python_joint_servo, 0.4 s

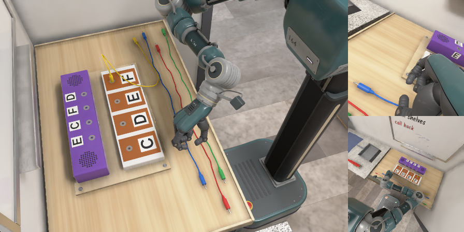R joints 61 33 -90 129 17 -79 102, 425 71 60, 7 34 -94, 99 4 9, 10, tips 17 29 106, 17 65 108, 6 43 74, -10 40 66, -21 39 59. Torso joints 726. Base. Camera 618 459 824, -20 -54 -82, -93 35 -1
arm.servo_j([1.058, 0.570, -1.565, 2.252, 0.295, -1.379, 1.776])
arm.gripper.move(0.010)
arm.move_thumb(0.017, 0.029, 0.106)
arm.move_index(0.017, 0.065, 0.108)
arm.move_middle(0.006, 0.043, 0.074)
arm.move_ring(-0.010, 0.040, 0.066)
arm.move_little(-0.021, 0.039, 0.059)
torso.move(0.726)
base.move(0.000, 0.000, 0.000)

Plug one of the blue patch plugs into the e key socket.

arm.servo_j([0.917, 0.486, -1.533, 2.194, 0.194, -1.332, 1.956])
arm.gripper.move(0.011)
arm.move_index(0.017, 0.066, 0.108)
arm.move_middle(0.006, 0.044, 0.073)
